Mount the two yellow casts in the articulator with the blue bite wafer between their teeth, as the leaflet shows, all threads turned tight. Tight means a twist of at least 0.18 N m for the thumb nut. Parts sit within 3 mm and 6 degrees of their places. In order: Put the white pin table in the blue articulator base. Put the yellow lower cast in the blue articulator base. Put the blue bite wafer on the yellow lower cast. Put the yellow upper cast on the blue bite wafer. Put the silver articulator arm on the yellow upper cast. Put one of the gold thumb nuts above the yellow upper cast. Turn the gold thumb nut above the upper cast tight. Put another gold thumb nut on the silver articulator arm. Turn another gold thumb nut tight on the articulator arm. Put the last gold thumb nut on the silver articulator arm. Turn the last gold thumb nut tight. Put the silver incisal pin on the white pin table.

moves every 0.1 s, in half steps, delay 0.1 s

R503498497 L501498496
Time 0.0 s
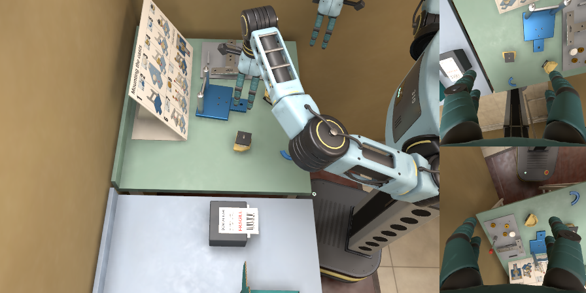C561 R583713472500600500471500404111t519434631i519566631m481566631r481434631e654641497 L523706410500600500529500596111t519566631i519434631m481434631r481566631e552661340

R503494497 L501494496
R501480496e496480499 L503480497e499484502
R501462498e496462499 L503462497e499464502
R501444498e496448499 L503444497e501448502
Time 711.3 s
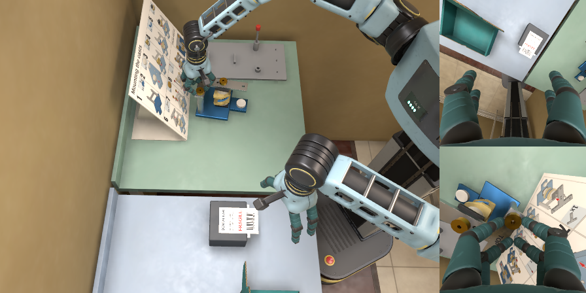C561 R486749441500600500410500457027t519478631i519522631m481511627r481491628e547647447 L539688317500600500456500590111t519566631i519434631m481434631r481566631e607643284

Rt500498500i500502500m500511503r500487503
R502496499500494500500r500491502
Rm500505501r500494501
Rm500503501
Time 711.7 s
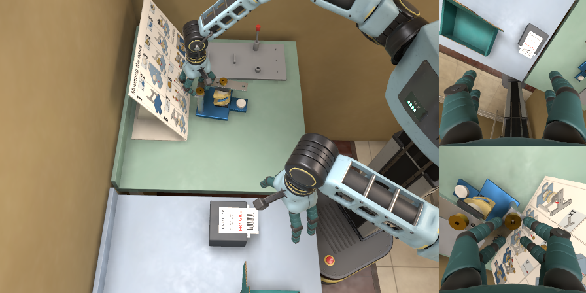C561 R485749441500600500412500453032t519476631i519524631m481522630r481478630e547647447 L539688317500600500456500590111t519566631i519434631m481434631r481566631e607643284

Rr500498501
R504498499m500502501
hold
Rt500505500i500495500m500496500r500505500
R504498499500502500500t500509501m500495500
R504498499500506500500t500504501i500495500m500495500r500505500
R506498500500516500500i500495500m500495500r500505500
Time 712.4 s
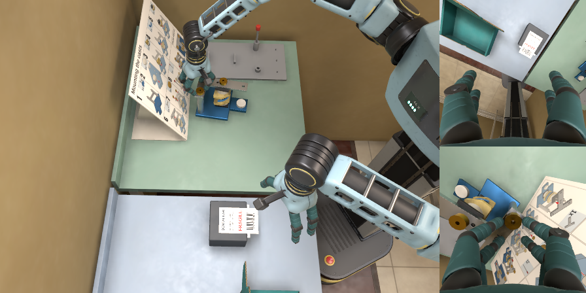C561 R486749441500600500412500453025t519480631i519521631m481521631r481479631e547647447 L539688317500600500456500590111t519566631i519434631m481434631r481566631e607643284

R506498500500524500500t500498500i500499500m500495500r500505500
R506498500500522500500t500506498i500494498m500495498r500505498
R506498500500514500500t500511496i500488495m500490496r500509496
Rt500514495i500483493m500487494r500513494
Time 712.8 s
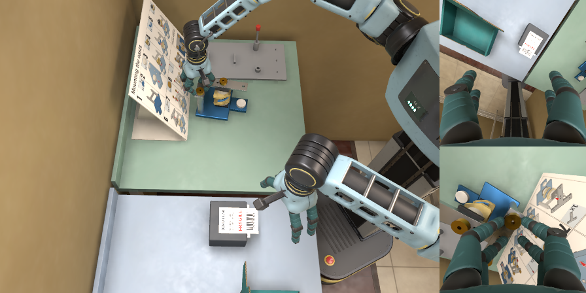C561 R486749441500600500407500464022t519481631i519520631m481515630r481485630e547646446 L538688317500600500456500590111t519566631i519434631m481434631r481566631e607643284

Rt500512496
Ri500483494
hold
Rm500496499
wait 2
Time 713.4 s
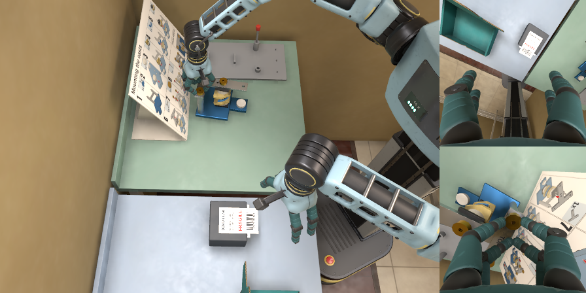C561 R486749441500600500406500465019t519483631i519519631m481506627r481494627e547646446 L539688317500600500456500590111t519566631i519434631m481434631r481566631e607643284

R502496499500498500500t500506498i500491497m500498499r500502499
R502496499500496500500t500499500i500499500m500500499r500501500
R501496498500490500500t500498500i500502500m500502500r500498500
R501496498500484500500t500496500i500504500m500504500r500496500
R501498498500480500500t500495500i500506500m500510502r500490502
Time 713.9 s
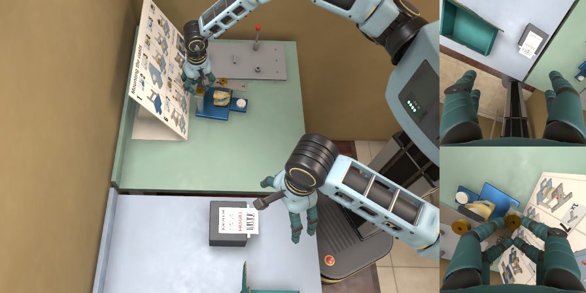C561 R486749441500600500408500460024t519480631i519521631m481508627r481492627e547646446 L539688317500600500456500590111t519566631i519434631m481434631r481566631e607643284

R501498498499480502500t500495500m500512503r500488503
Rt500497500i500501500m500511503r500488503
Rt500499500m500508502
R504496499500498500500m500505502r500494502
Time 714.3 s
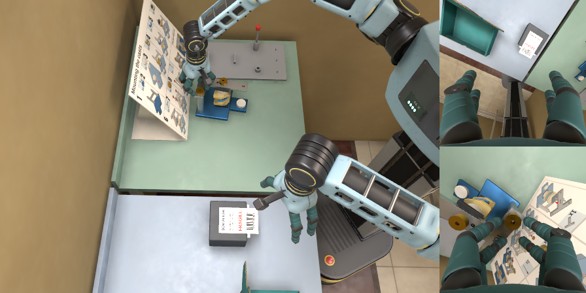C561 R485749441500600500412500453032t519476631i519525631m481520630r481480630e547647447 L539688317500600500456500590111t519566631i519434631m481434631r481566631e607643284

Rm500504501
hold
hold
R502498499500504500500t500505500i500495500m500495500r500505500
R504498499500508500500m500495500
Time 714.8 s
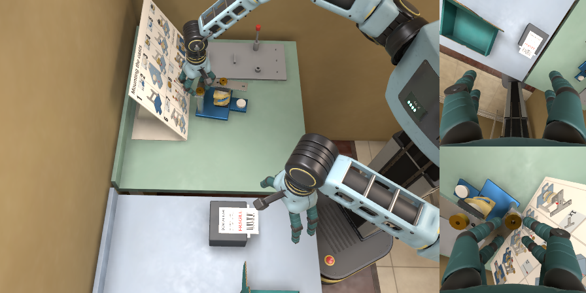C561 R486749441500600500412500452032t519476631i519524631m481523631r481477631e547647447 L539688317500600500456500590111t519566631i519434631m481434631r481566631e607643284

R506498500502516501500t500505500i500495500r500505500
R508498500502524501500t500505500i500495500m500495500r500505500
R506498500500522500500t500505500i500500499m500495500r500504500
R506498500500514500500t500503499i500495499m500496499r500504499
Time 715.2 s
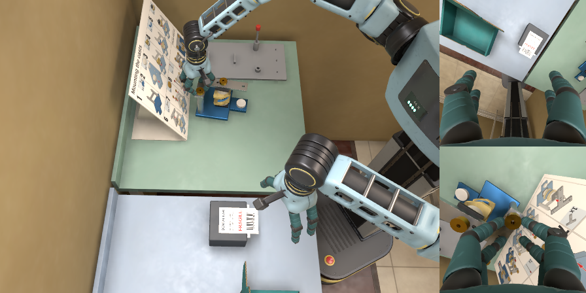C561 R486749441500600500409500460023t519481631i519520631m481518631r481482631e547646446 L538688317500600500456500590111t519566631i519434631m481434631r481566631e607643284

Rt500506497i500489496m500492496r500509496
Rt500510496i500482494m500487494r500514494
R502498499500502500500
Rt500511497i500483494m500491497r500509497
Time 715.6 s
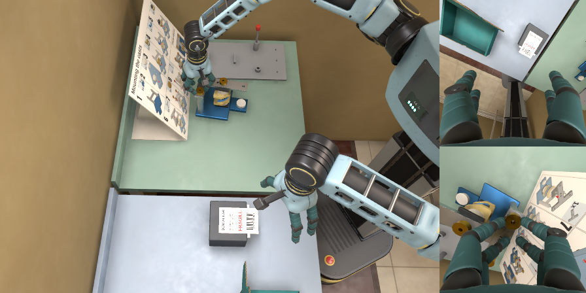C561 R486749441500600500406500465020t519482631i519519631m481508627r481493627e547646446 L538688317500600500456500590111t519566631i519434631m481434631r481566631e607643284

R504496499t500511496
hold
hold
R502496499500498500500t500508497i500487495m500496498r500504498
R502496499500494500500t500503499i500496498m500499499r500501499
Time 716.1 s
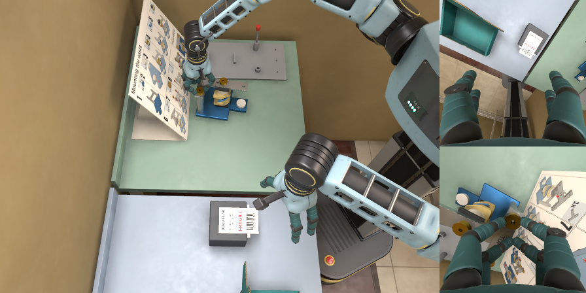C561 R486749441500600500406500466020t519482631i519518631m481507627r481494628e547646446 L538688317500600500456500590111t519566631i519434631m481434631r481566631e607643284

R502496499500488500500t500499500i500501500m500501500r500499500e500510506
R501496498499484502500t500497500i500503500m500503500r500497500
R501498498499482502500t500495500i500505500m500505500r500495500
R501498498500482500500t500494500i500506500m500511502r500488502
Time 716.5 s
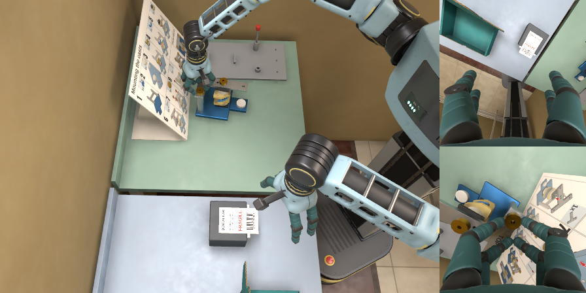C561 R486749441500600500409500459024t519480631i519521631m481508628r481492628e547647447 L539688317500600500456500590111t519566631i519434631m481434631r481566631e608644284

R502498499500488500500i500503500m500512503r500487503
Rt500499500m500511503r500489503
Ri500499500r500493502
Rm500505501r500496501
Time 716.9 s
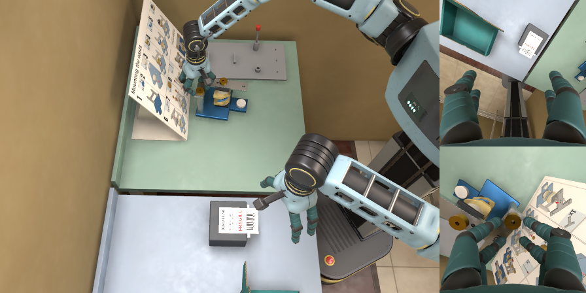C561 R485749441500600500412500453033t519476631i519525631m481521630r481479631e547647448 L538688317500600500456500590111t519566631i519434631m481434631r481566631e607644284

Rr500497500
Rr500498500
hold
Rt500505500i500495500m500496500r500504500
R504498499500502500500
R504498499500506500500i500495500m500496500
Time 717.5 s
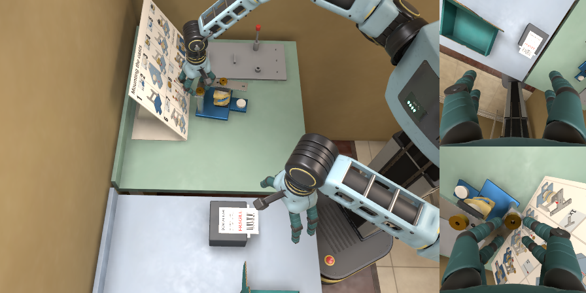C561 R485749441500600500411500453028t519478631i519522631m481522631r481478631e547647448 L539688317500600500456500590111t519566631i519434631m481434631r481566631e607644284

R506498500500516500500t500505500i500495500m500496500r500504500
R508498500500522500500t500499500i500501500m500496500r500504500
R506498500502520501500t500499500i500501500m500496500r500504500
Rt500502499i500496498m500498499r500502499
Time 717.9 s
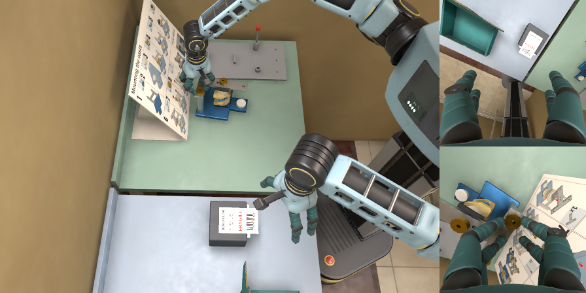C561 R486749441500600500408500460023t519481631i519520631m481518631r481482631e547647447 L539688317500600500456500590111t519566631i519434631m481434631r481566631e607644284

Rt500507498i500488497m500493498r500507498
R504496499t500511496i500483494m500488495r500512495
Rt500512496i500483494m500487495r500513495
Ri500483494
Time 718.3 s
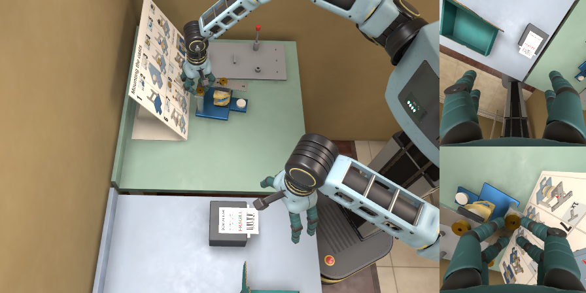C561 R486749441500600501406500465020t519482631i519518631m481512629r481488629e547646447 L538688317500600500456500590111t519566631i519434631m481434631r481566631e607644284

hold
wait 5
R504494499500498500500t500505498i500491497m500498499r500502499
R502494499500494500500t500501500i500501500m500501500r500501500
R502496499500488500500t500498500i500502500m500502500r500498500
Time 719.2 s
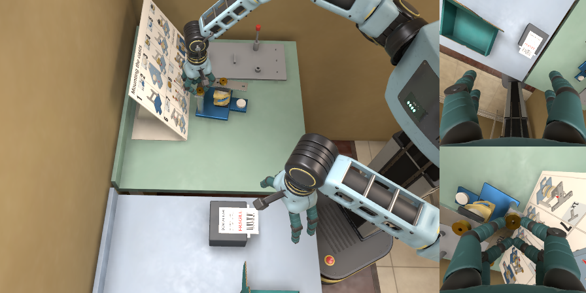C561 R486749441500600501407500464020t519482630i519519631m481507627r481493627e547646447 L538688317500600500456500590111t519566631i519434631m481434631r481566631e608644284

R501496498500482500500t500496500i500504500m500504500r500496500
R501496498500482500500t500494500i500505500m500509502r500489502
R501498498500482500500t500494500m500512503r500488503
Rt500498500i500501500m500511503r500488503
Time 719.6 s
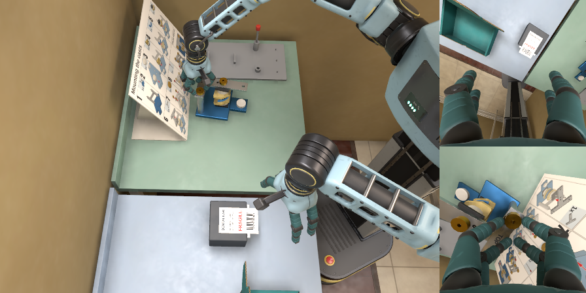C561 R486748441500600501410500457028t519478631i519522631m481510627r481490627e547647447 L539688317500600500456500590111t519566631i519434631m481434631r481566631e608643284

Rm500509502r500492502
R504498499500498500500r500494501
hold
Rm500502501
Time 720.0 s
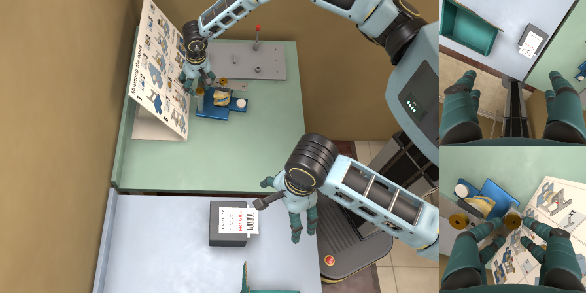C561 R485748441500600501412500452031t519476631i519524631m481522630r481478630e547647447 L538688317500600500456500590111t519566631i519434631m481434631r481566631e607644284

hold
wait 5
R504498499500502500500t500509501i500495500m500495500r500509501
R504498499500508500500
R506498500500518500500t500504500i500495500m500495500r500504500
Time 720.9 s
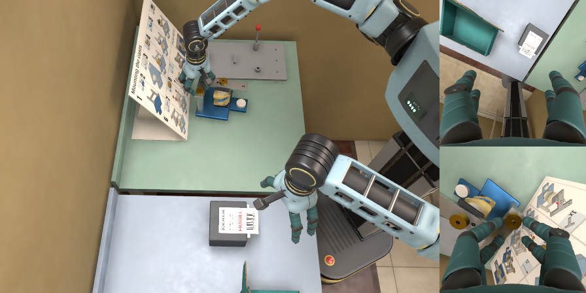C561 R486749441500600501412500453023t519481632i519521631m481521631r481482631e547647447 L539688317500600500456500590111t519566631i519434631m481434631r481566631e607644284

R506498500499524502500i500499500m500495500r500504500
R506498500499520502500t500504499i500497499m500497499r500503499
R504498499500514500500t500509498i500491497m500492497r500510497
R504498499500506500500t500513496i500485495m500487495r500514494
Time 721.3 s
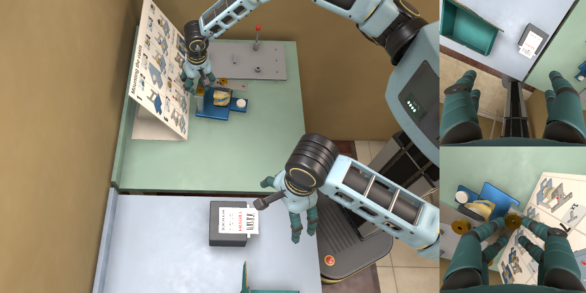C561 R486749441500600500407500463022t519482631i519521631m481517631r481485631e547646447 L539688317500600500456500590111t519566631i519434631m481434631r481566631e607644284

Rt500513495i500483493m500486494r500515493
Ri500483494m500490496r500510496
Rm500495498r500505498
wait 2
R502498499500498500500t500506498i500491497m500498499r500502499
R501498498500496500500t500501500i500501500m500500499r500501500
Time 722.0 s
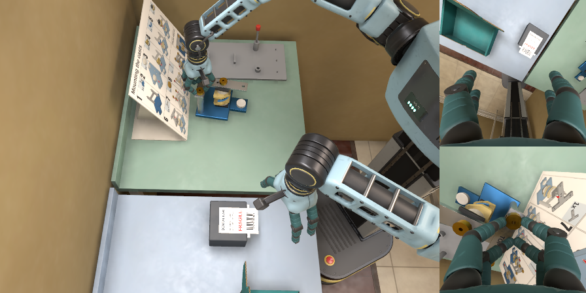C561 R486749442500600500406500465019t519484631i519520631m481508627r481495627e547646447 L539688317500600500456500590111t519566631i519434631m481434631r481566631e607644284

R501498498500490500500t500498500i500502500m500502500r500498500
R501498498500484500500t500496500i500504500m500504500r500496500
R501498498500480500500t500494500i500507500m500509502r500488502
R501498498500482500500t500494500i500506500m500511503r500486503
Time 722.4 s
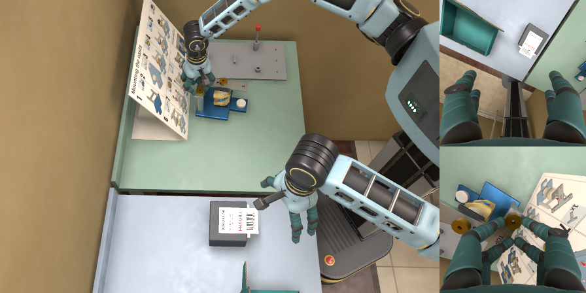C561 R486749441500600500409500458026t519480631i519522631m481511628r481493627e547647447 L539688317500600500456500590111t519566631i519434631m481434631r481566631e607644284

R501498498500488500500t500497500i500501500m500510503r500487503
Ri500498500m500507502r500491502
R504496499m500505501r500494501
hold
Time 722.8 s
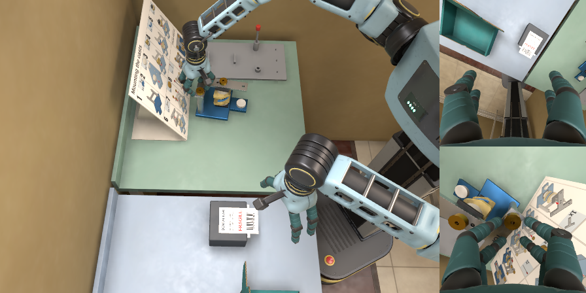C561 R485749441500600500412500452033t519476631i519526631m481521630r481480630e547647447 L538688317500600500456500590111t519566631i519434631m481434631r481566631e607644284

hold
hold
R504498499499502502500t500506500i500495500m500496500r500504501
R504498499499506502500
R506498502500516500500t500506500i500495500m500496500
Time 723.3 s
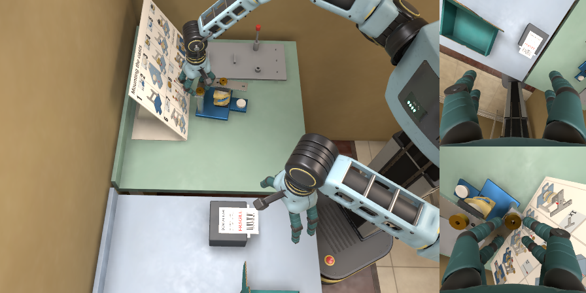C561 R485749441500600500412500453027t519479631i519522631m481522631r481478631e547647447 L538688317500600500456500590111t519566631i519434631m481434631r481566631e607644284

R508498500500524500500i500495500m500496500r500505500
R506498500500522500500t500500499i500500499m500496501r500505500
R504498499500514500500m500496501
Rt500505499i500494499m500497499r500504499
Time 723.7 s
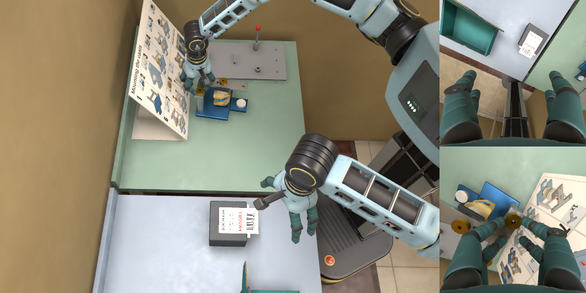C561 R486749441500600500407500463023t519481631i519521631m481517631r481484631e547646447 L539688317500600500456500590111t519566631i519434631m481434631r481566631e607644284

Rt500509497i500488496m500492496r500509496
R504496499t500513496i500482494m500487493r500514493
hold
Rt500512496i500483494m500492497r500508496
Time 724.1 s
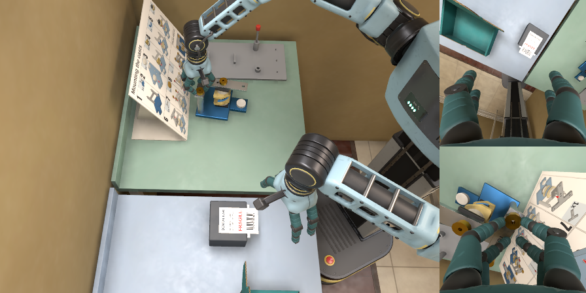C561 R486749442500600500406500465020t519483631i519519631m481508627r481493627e547646447 L539688317500600500456500590111t519566631i519434631m481434631r481566631e607644284

hold
Rm500496499r500504499
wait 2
Rt500506498i500491497m500498499r500502499
R502496499500496500500t500501500i500501500m500499500r500500499
R502496499500488500500t500498500i500502500m500502500r500498500
R501498498500482500500t500496500i500504500m500504500r500496500
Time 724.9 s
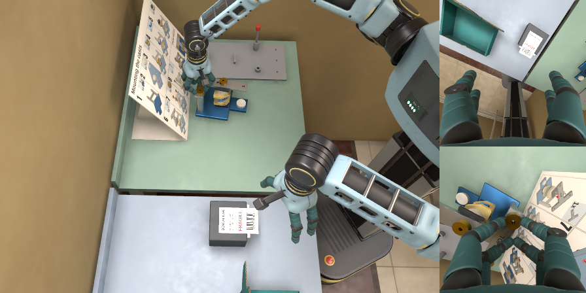C561 R486749442500600500407500464022t519482631i519520631m481508627r481494627e547646447 L539688317500600500456500590111t519566631i519434631m481434631r481566631e607644284

R501498498500480500500t500494500i500506500m500510502r500490502
R501498498500482500500t500494500m500512503r500487503
R501498498499488502500t500497500i500501500m500511503r500488503
Rm500508502r500491502
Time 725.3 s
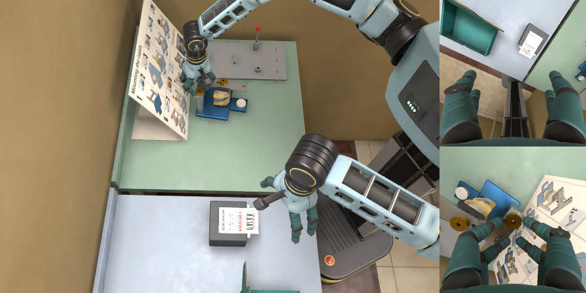C561 R485749441500600500411500453033t519476631i519525631m481517629r481484629e547647447 L538688317500600500456500590111t519566631i519434631m481434631r481566631e607644284

Rt500501500m500505501r500494501
R504496499
hold
hold
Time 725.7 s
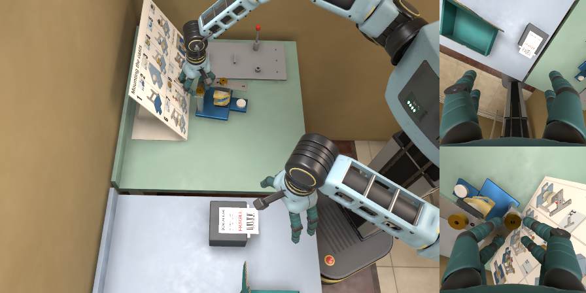C561 R485748441500600500412499452031t519476631i519524631m481523631r481477630e547647447 L539688317500600500456500590111t519566631i519434631m481434631r481566631e607644284

Rm500501500
Rt500505500i500495500m500496500r500504500
R504498499500502500500
R504498499500506500500t500505500i500495500
R506498500500516500500t500505500i500495500m500496500r500504500
R508498500500524500500t499500500i500500499m500496501
